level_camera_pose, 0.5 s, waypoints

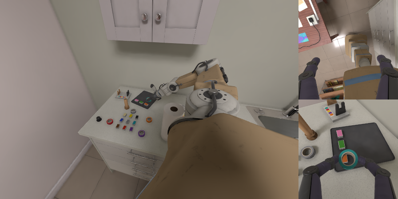R -1 535 678, -49 72 49, 71 1 70, 38, tips 0 -28 146, 0 27 146. L -336 155 -92, 0 100 0, 49 0 87, 126, tips 0 75 146, 0 -74 147. Base. Head -61 38. Camera 611, 0 62 78, 100 0 0
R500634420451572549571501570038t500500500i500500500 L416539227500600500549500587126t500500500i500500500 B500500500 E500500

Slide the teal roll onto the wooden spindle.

R454620413458572555579501561023t500509497i500486496 E501500
